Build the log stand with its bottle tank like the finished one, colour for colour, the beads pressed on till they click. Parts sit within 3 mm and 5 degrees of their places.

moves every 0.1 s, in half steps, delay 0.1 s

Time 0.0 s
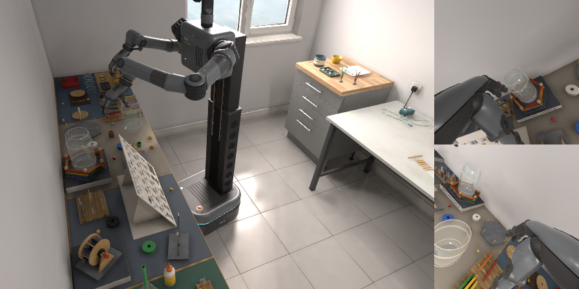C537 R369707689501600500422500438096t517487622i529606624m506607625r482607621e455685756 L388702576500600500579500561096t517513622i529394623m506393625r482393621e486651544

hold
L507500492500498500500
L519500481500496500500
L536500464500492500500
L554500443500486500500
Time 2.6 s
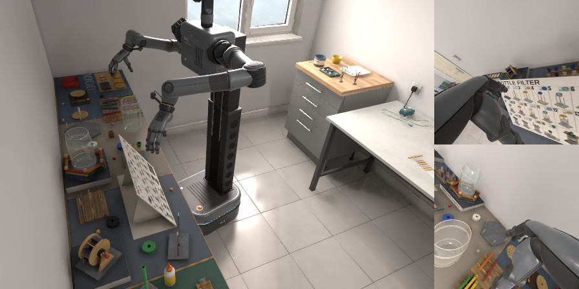C537 R369707689501600500422500438096t517487622i529606624m506607625r482607621e455685756 L448701513500600500538500593096t517513622i529394623m506393625r482393621e545632539

B500500515
B500500524
L503500499 B500500532
R501498496 B500500538
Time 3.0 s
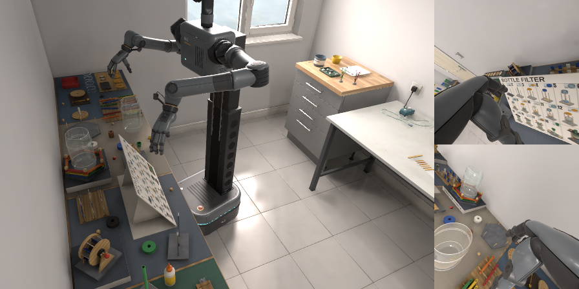C537 R368708684501600500424500435096t517487622i529606624m506607625r482607621e452685754 L453701512500600500534500594096t517513622i529394623m506393625r482393621e550632541

B500500543
L503500499 B500500549
B500500555
R500500500 B500500561
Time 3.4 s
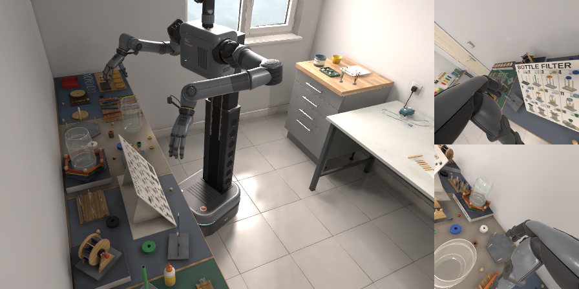C537 R367707666501600500433500426096t517487622i529606624m506607625r482607621e441686747 L474702506500600500522500598096t517513622i529394623m506393625r482393621e565632548

B500500566
R501500498 B500500570
L503500500 B500500574
B500500578
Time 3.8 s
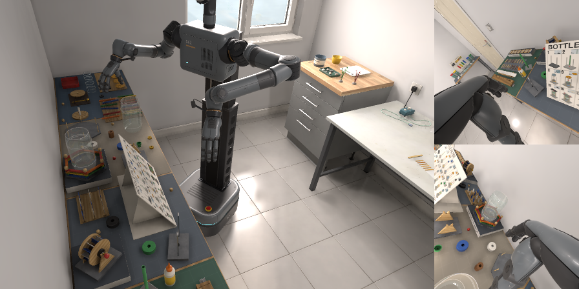C537 R369707639501600500449500414096t517487622i529606624m506607625r482607621e426686733 L505701503500600500503500600096t517513622i529394623m506393625r482393621e587632562

B500500580
B500500582
B500500583
B500500584
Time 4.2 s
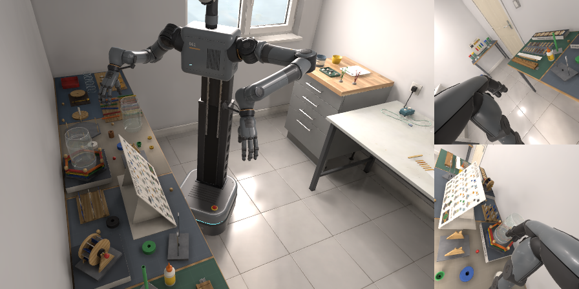C537 R379707608501600500470500404096t517487622i529606624m506607625r482607621e411686712 L544702508500600500479500598096t517513622i529394623m506393625r482393621e609632585

B500500585
B500500585
B500500583
B500500581
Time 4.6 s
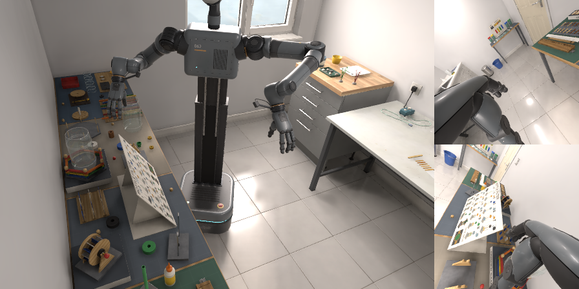C537 R397707578501600500495500400096t517487622i529606624m506607625r482607621e402686687 L581702523500600500455500589096t517513622i529394623m506393625r482393621e625632614

B500500577
B500500574
B500500571
B500500567
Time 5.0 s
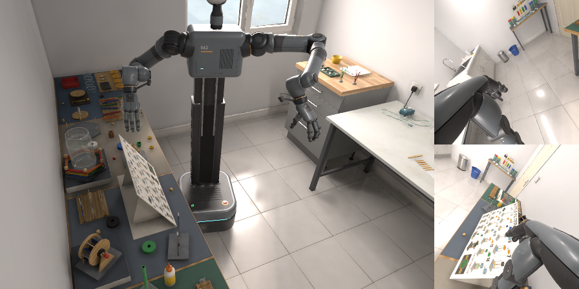C537 R420707555500600500519500402096t517487622i529606623m506607625r482607621e400686663 L612702546500600500435500576096t517513622i529394623m506393625r482393621e634632644

B500500561
L498500500 B500500556
B500500550
B500500544
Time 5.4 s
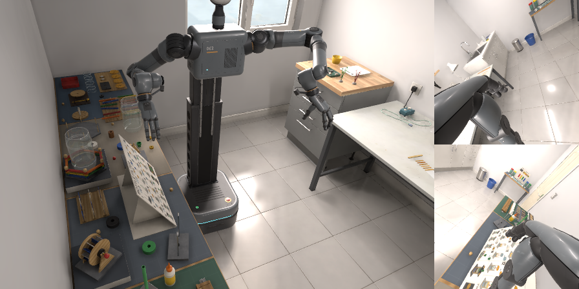C537 R442707542500600501537500407096t517487622i529606623m506607625r482607621e402686643 L633702568500600500422500563096t517513622i529394623m506393625r482393621e635632669

R498500502 B500500537
B500500530
R498500500 L498500498 B500500523
R498500500 B500500516
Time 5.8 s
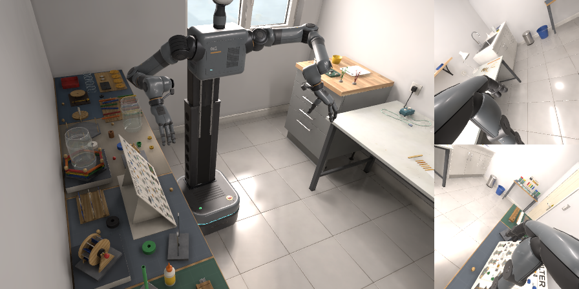C537 R457707535500600501548500412096t517487622i529606623m506607625r482607621e405686632 L643702584500600500415500553096t517513622i529394623m506393625r482393621e634632684

L498500498 B500500509
R498500500 B498500503
B491500499
R498500502 B480500499
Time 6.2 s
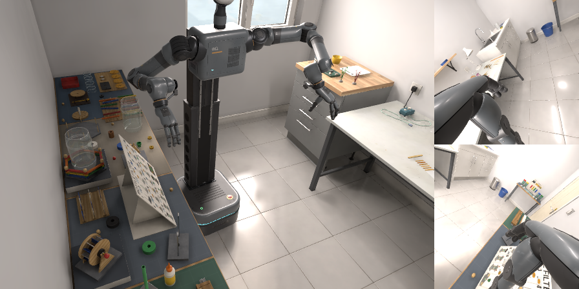C537 R461707534500600501551500414096t517487622i529606623m506607625r482607621e406685629 L645702589500600500413500550096t517513622i529394623m506393625r482393621e633632689

B469500499
B460500500
B452500500
L497496505 B444500500
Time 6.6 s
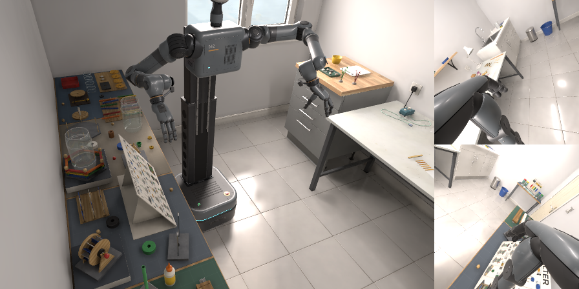C537 R455708544500600501551501414096t517487622i529606623m506607625r482607621e400685639 L639702598500600501414499550096t517513622i529394623m506393625r482393621e627632699

B438500500
B435500500
B434500500
B434500500
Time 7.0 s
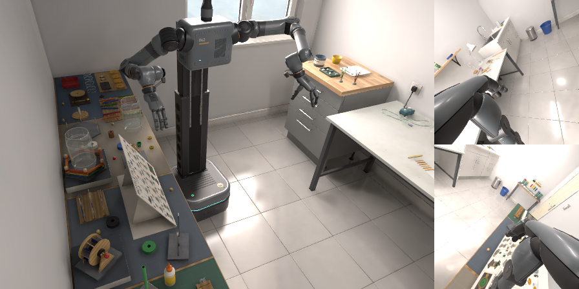C537 R441708567500600501551500414096t517487622i529606623m506607625r482607621e387685662 L626702621500600500414500550096t517513622i529394623m506393625r482393621e614632721

B436500500
B439500500
B446500501
B453500501
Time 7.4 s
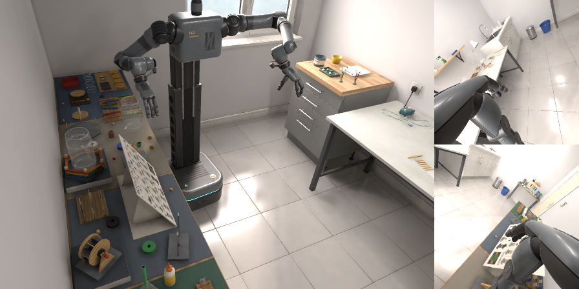C537 R427707592500600500551500414096t517487622i529606623m506607625r482607621e373685686 L612701646500600500414500550096t517513622i529394623m506393625r482393621e600632746

B462500500
B471500500
B482500500
B493500500
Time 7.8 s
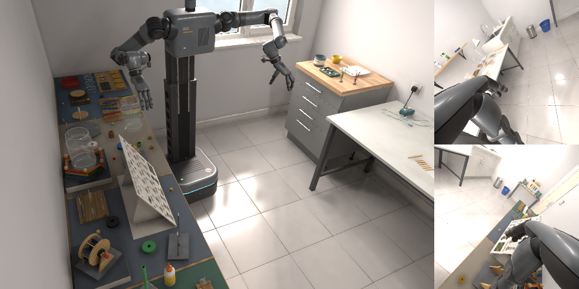C537 R418707607501600500551500414096t517487622i529606623m506607625r482607621e364685701 L603701662500600500413500550096t517513622i529394623m506393625r482393621e591632761

B499500495
B501500487
B501500476
Re494492501 L496498499 B500500467
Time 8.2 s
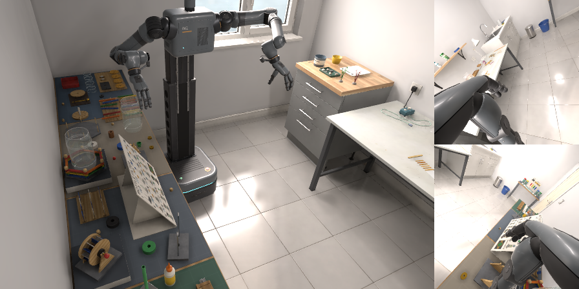C537 R416707608500600501550500413096t517487622i529606623m506607625r482607621e363685704 L602702660500600500414500551096t517513622i529394623m506393625r482393621e590632761

R493500505e477468502 B499500459
R493500503e473462502 B499500452
Re482474502 B500500445
L500500498 B500500438
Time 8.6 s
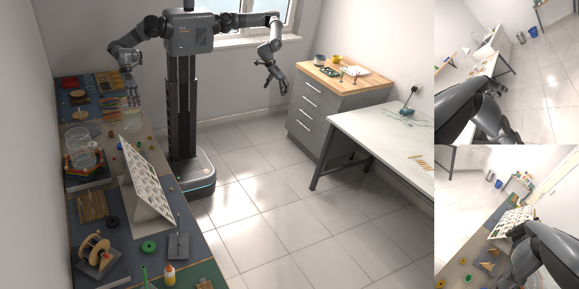C537 R401708615500600501539501408096t517487622i529606623m506607625r482607621e356680716 L591701645500600500421500561096t517513622i529394623m506393625r482393621e592632745

Re492488502 B500500432
L500500498 B500500427
Re494488502 B500500423
R496500502 B500500420
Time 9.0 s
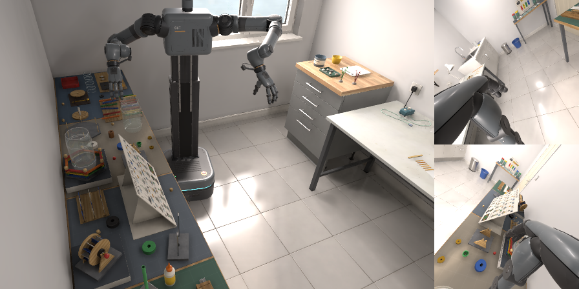C537 R378707629500600501520501402096t517487622i529606623m506607625r482607621e352678738 L570702620500600500434500576096t517513622i529394623m506393625r482393621e591632719

B500500418
R500500502 L498500500 B500500418
L500500500 B500500418
B500500420
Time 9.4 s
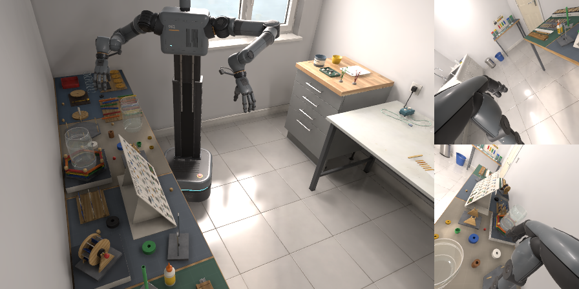C537 R353708653501600500496500400096t517487622i529606623m506607625r482607621e355677765 L538702597500600500455500589096t517513622i529394623m506393625r482393621e582632688

B500500421
B500500425
B500500429
B500500435
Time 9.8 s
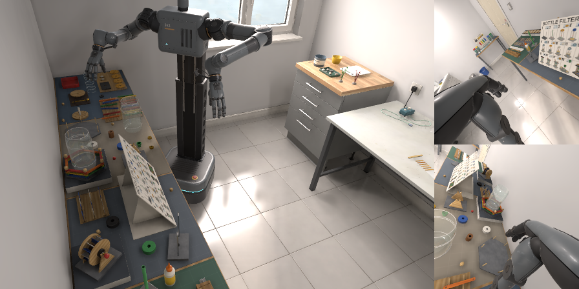C537 R336708681501600500472500404096t517487622i529606623m506607625r482607621e364677789 L503701583500600500477500597096t517513622i529394623m506393625r482393621e567632661

B500500442
L503500500 B500500449
R501500499e503512494 B500500457
Re504518490 B500500465
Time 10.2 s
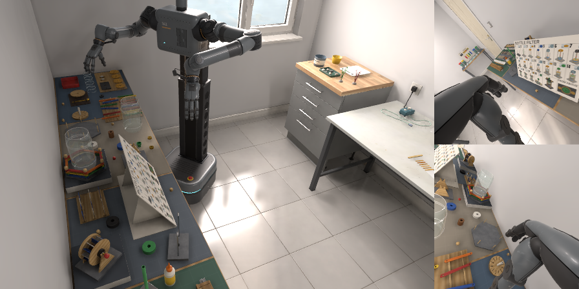C537 R328708704501600500456500410096t517487622i529606623m506607625r482607621e375677806 L474701578500600500495500600096t517513622i529394623m506393625r482393621e551632643

L503500500 B500500474
R500498497e502514491 B500500482
R501498496e517552468 L504500501 B500500491
L503500500
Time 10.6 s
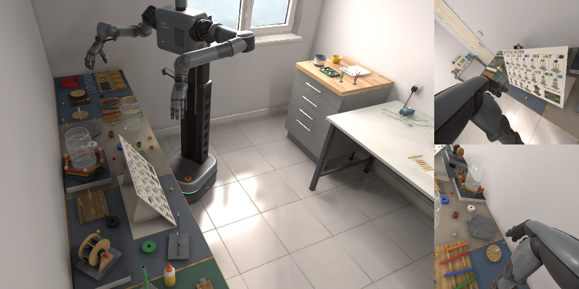C537 R326708715501600500448500415096t517487622i529606623m506607625r482607621e382680811 L460701578500600500503500600096t517513622i529394623m506393625r482393621e543632636

hold
hold
hold
hold
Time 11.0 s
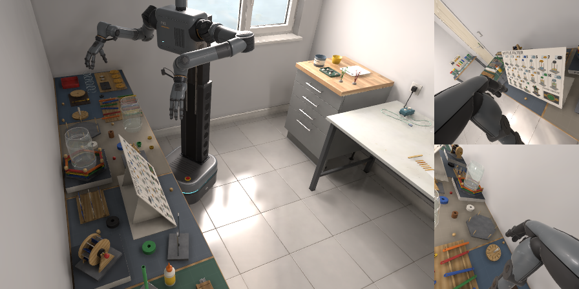C537 R326707715501600500448500415096t517487622i529606623m506607625r482607621e384686808 L460702578500600500504500600096t517513622i529394623m506393625r482393621e543632635

R500502500 L500500500
R500508500e500510500 L500510500e500510500
R500520500e500522500 L500522500e500522500
R500534500e500534500 L500534500e500534500
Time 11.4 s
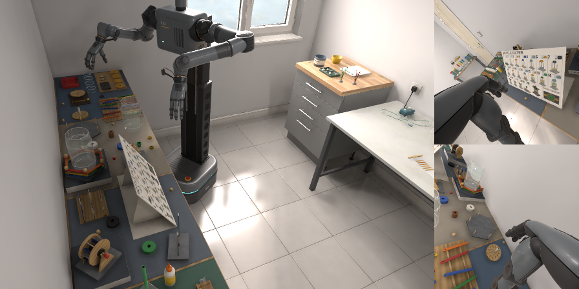C537 R326708715501600500448500415096t517487622i529606623m506607625r482607621e384686808 L460702578500600500504500600096t517513622i529394623m506393625r482393621e543633635

R500546500e503540500 L500544500e500542500
R500554500e504544501 L500552500e498546499
R500546500e502542501 L500546500e498542499
R500542500e500542500 L500544500e500542500
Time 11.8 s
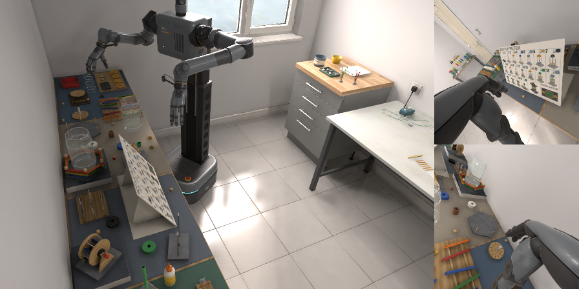C537 R326718715501600500448500415096t517487622i529606623m506607625r482607621e384695808 L460712578500600500504500600096t517513622i529394623m506393625r482393621e542641635

R500540500e500542500 L500542500e500542500
R500540500e500542500 L500540500e500542500
R500540500e500542500 L500538500e500540500
R500540500e500542500 L500538500e500540500
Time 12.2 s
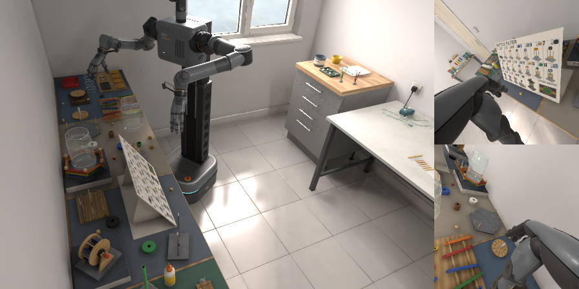C537 R326727715501600500448500415096t517487622i529606623m506607625r482607621e384704808 L460721578500600500504500600096t517513622i529394623m506393625r482393621e542651635

R500540500e500542500 L500540500e500542500
R500540500e500540500 L500540500e500542500
R500538500e500540500 L500540500e500540500
R500538500e500540500 L500538500e500538500
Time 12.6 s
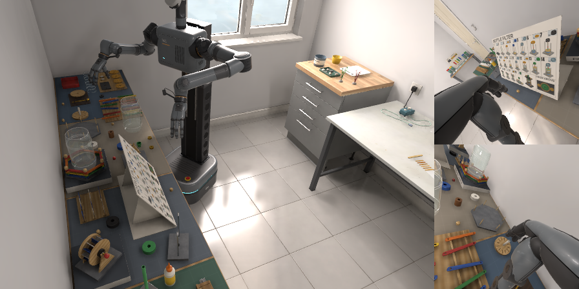C537 R326736715501600500448500415096t517487622i529606623m506607625r482607621e384713808 L460730578500600500504500600096t517513622i529394623m506393625r482393621e542660635

R500534500e497538500 L500532500e502536501
R500522500e494532501 L500520500e502530501
L502508501
hold
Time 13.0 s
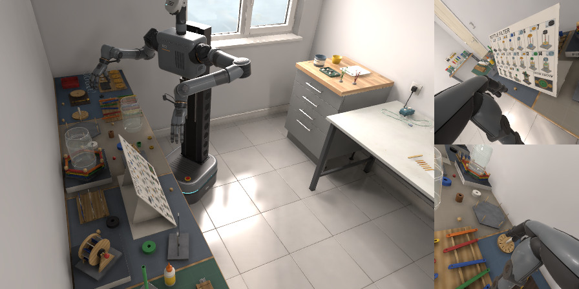C537 R326743715501600500448500415096t517487622i529606623m506607625r482607621e384721808 L460737578500600500504500600096t517513622i529394623m506393625r482393621e543667635

hold
hold
hold
R503502497500496500500t500503501i500497501m500497500r500497500
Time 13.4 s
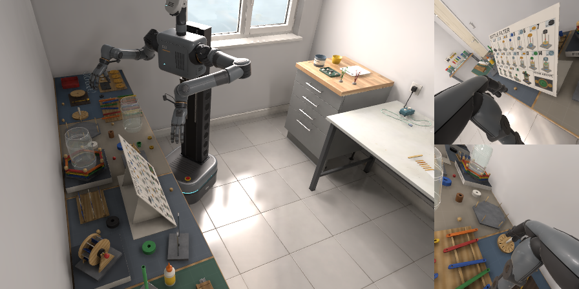C537 R326743715501600500448500415096t517487622i529606623m506607625r482607621e384721808 L460737578500600500504500600096t517513622i529394623m506393625r482393621e543667636

R504502493500490500500t500508502i499492501m500491500r501491500
R506500484500480500500t500511501i499489501m500488500r501488500
R509500476500472500500t500511501i499488500m500488500r501489500
R510500472500468500500t500511500i499489500m500488500r501488500
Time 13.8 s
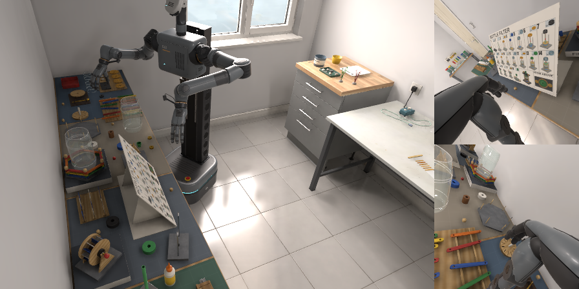C537 R327743713501600500457500410083t517497624i528595625m506597625r483596621e382721808 L460737578500600500504500600096t517513622i529394623m506393625r482393621e543668635

R510504472500468500500t500511500i499489500m500488500r501488500
R510510472500468500500t500511500i499488500m500488500r501488500
R510516472500468500500t500511500i499489500m500488500r501488500
R509528476500472500500t500510500i499488500m500488500r501488500
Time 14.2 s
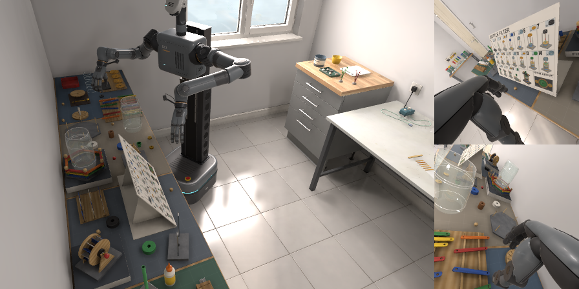C537 R329745707500600501481501402054t517510624i527580625m506581625r484581621e375719805 L460737578500600500504500600096t517513622i529394623m506393625r482393621e543668635

R507540482498478499500t500509500i499488500m500488500r501488500
R503546490t500509500i499494500m500495500r500495500
R500548497500496500500t500510500i500495500m500495500r500495500
R502548501t500508498i499493498m500496499
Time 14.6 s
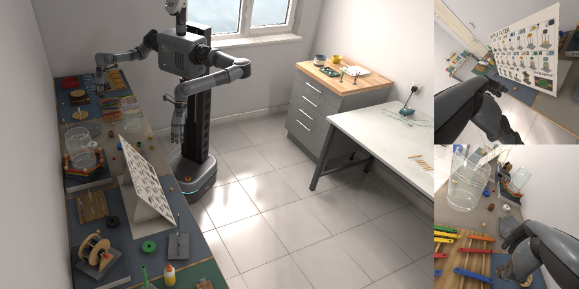C537 R330753703501600500494500400031t517522624i525569625m506569625r485569621e373719803 L460737578500600500504500600096t517513622i529394623m506393625r482393621e543668636

R502548501t500501500i500498500m500498500
R500540500t500503500i500498500m500499500
R499532502t501515496i499493498m500496499
R500516500t500501500i500501500m500499500
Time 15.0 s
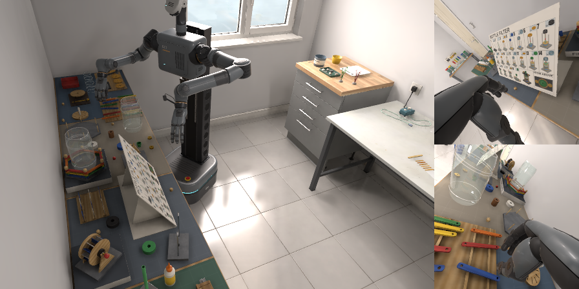C537 R330763703501600500494500400021t517528623i525564624m506566624r486566621e375721803 L460737578500600500504500600096t517513622i529394623m506393625r482393621e543668636

R500506500
hold
hold
hold
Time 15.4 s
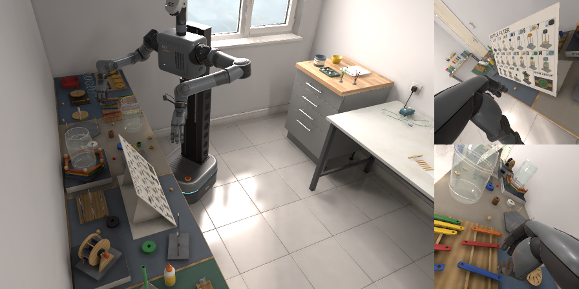C537 R330764703501600500494500400021t517528623i525566624m506565624r486566621e375722803 L460737578500600500504500600096t517513622i529394623m506393625r482393621e543668635

B492500500
B479500500
B465500500
B453500500
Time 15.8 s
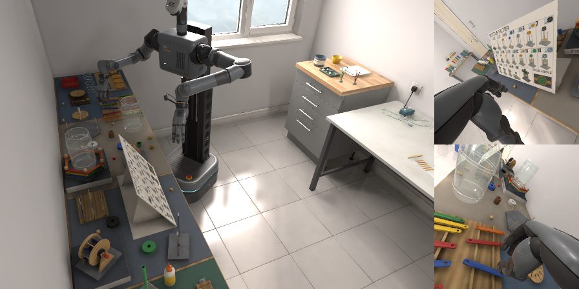C537 R333765707501600501494501400022t517528623i525566625m506566624r486566621e377722806 L463738581501600501504499600096t517513622i529394623m506393625r482393621e545668639

L505494509 B445500500
B441500500
B441500500
B445500499
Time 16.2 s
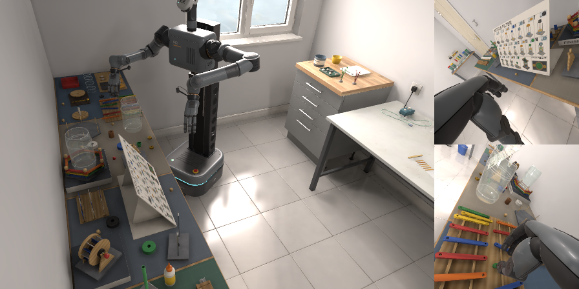C537 R346764729501600500494500400022t517528623i525566625m506566624r486566621e389722826 L476737603500600500504500600096t517513622i529394623m506393625r482393621e557668658

B453500499
B465500500
B479500500
hold
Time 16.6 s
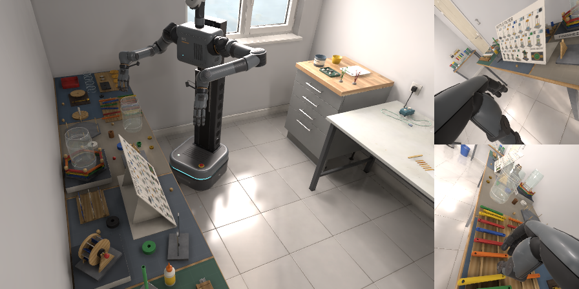C537 R357764746500600500494500400022t517528623i525566625m506566624r486566621e400722843 L486737620500600500504500600096t517513622i529394623m506393625r482393621e568668676

hold
hold
hold
hold
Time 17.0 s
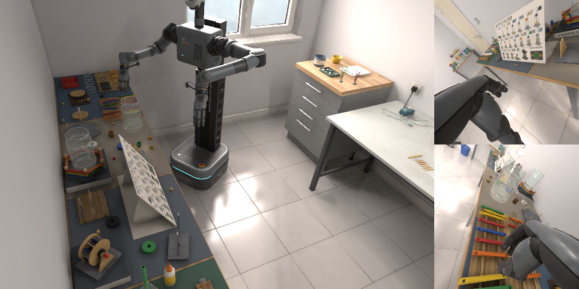C537 R356765745501600500494501400022t517528623i525566625m506566624r486566621e401722845 L486738619500600500504500600096t517513622i529394623m506393625r482393621e569668677

hold
hold
hold
R498496499
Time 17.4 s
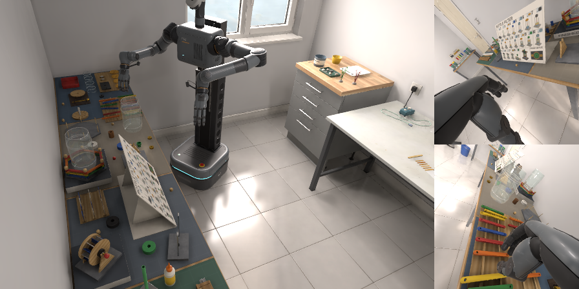C537 R356764745501600500494500400022t517528623i525566625m506566624r486566621e401722845 L486737619500600500504500600096t517513622i529394623m506393625r482393621e569668677

R502490501
R502488501
R500490500
R498492499
